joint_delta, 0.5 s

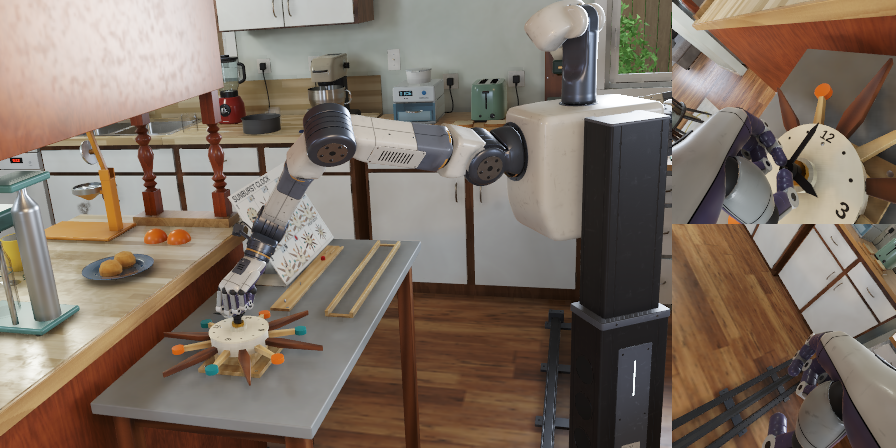R joints 103 70 -110 127 55 -63 67, 500 -271 1017, 0 0 -100, 100 0 0, 27, tips 16 18 107, 16 76 107, 6 44 74, -10 41 66, -22 39 60. L joints 17 109 -66 93 68 -59 127, 217 753 907, -1 2 -100, 48 -87 -2, 0, tips 18 -37 106, 19 -57 107, 7 -43 74, -10 -40 66, -22 -39 59. Torso joints 734. Base. Camera -1326 917 1593, 92 -24 -30, -28 -96 -8

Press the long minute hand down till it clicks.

R501495501500500497503499t500500500i500500500m500500499r500500500l500500500 L497487498488496504500500t500501502i499497502m500500500r500500499l500500500 B500500500
